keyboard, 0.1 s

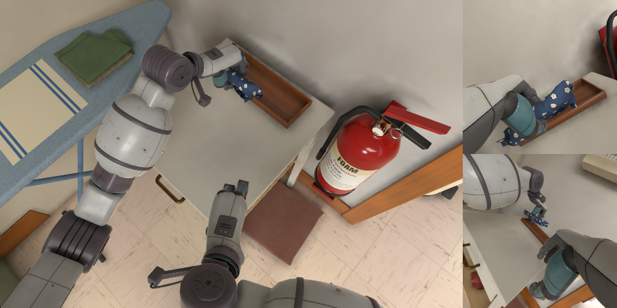R -42 653 117, 6 97 22, 24 -23 94, 60, tips 21 18 153, 30 98 155, 6 98 155. L -34 677 504, 18 97 18, -68 26 -69, 19, tips 22 -38 152, 30 -76 154, 6 -78 154. Base. Camera 782, -6 93 37, 100 6 0

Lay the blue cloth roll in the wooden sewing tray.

R> x1 L> d17 w13 x15
